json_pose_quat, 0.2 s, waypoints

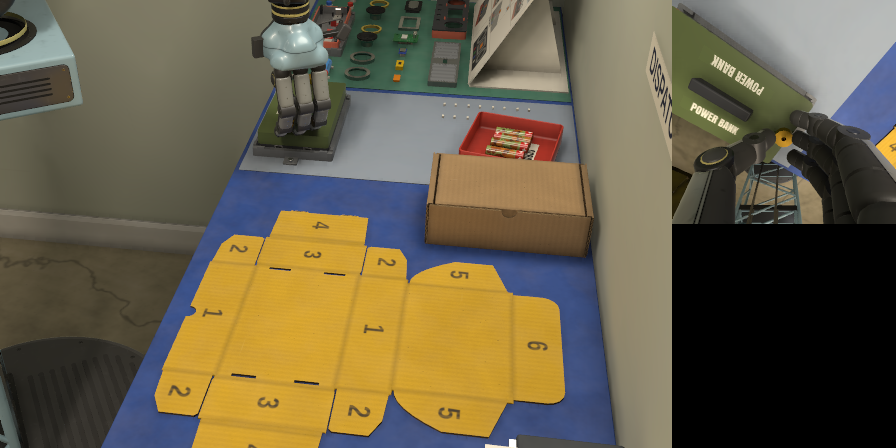R 515 -74 891, 0 0 -100, -4 -100 0, 20, tips 0 -23 176, 30 16 177, 0 20 178, -30 16 177. Base. Camera 18 -1348 1610, 34 75 -57, 91 -41 0
{"arm": {"position": [0.515, -0.074, 0.891], "rotation": [0.001, -1.000, 0.019, -0.001], "gripper": 0.020, "thumb": [0.000, -0.023, 0.176], "index": [0.030, 0.016, 0.177], "middle": [0.000, 0.020, 0.178], "ring": [-0.030, 0.016, 0.177]}, "base": [0.000, 0.000, 0.000]}

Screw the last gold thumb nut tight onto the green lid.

{"arm": {"position": [0.516, -0.073, 0.891], "rotation": [0.001, -0.963, 0.269, -0.002], "gripper": 0.005, "thumb": [0.000, -0.019, 0.175], "middle": [0.000, 0.015, 0.177], "ring": [-0.030, 0.017, 0.177]}}
